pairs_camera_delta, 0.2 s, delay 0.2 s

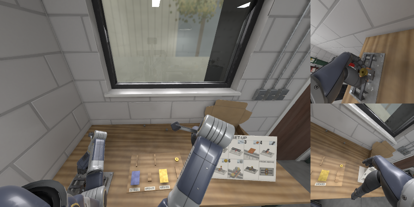R 175 193 470, 0 86 51, 31 -48 82, 96, tips 15 -12 123, 21 106 124, 4 106 125, -13 107 122, -28 104 102. L -423 411 658, 0 86 50, 70 -36 61, 23, tips 15 -27 124, 24 -64 126, 6 -65 125, -10 -43 56, -22 -42 51. Base. Camera 803, 0 -86 -51

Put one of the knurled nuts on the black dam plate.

R: position x=+0 y=+0 z=+0 | L: position x=+1 y=+12 z=+7 rotation rx=+0.0 ry=+0.2 rz=+0.2 grip=-15 thumb thumb_x=+1 thumb_y=-11 thumb_z=-2 index index_x=-1 index_y=+6 index_z=-1 middle middle_x=+0 middle_y=+4 middle_z=-1 ring ring_x=+0 ring_y=+0 ring_z=+0 little little_x=+0 little_y=+0 little_z=+0 | base forward=+0 left=+0 turn_left=+0.0
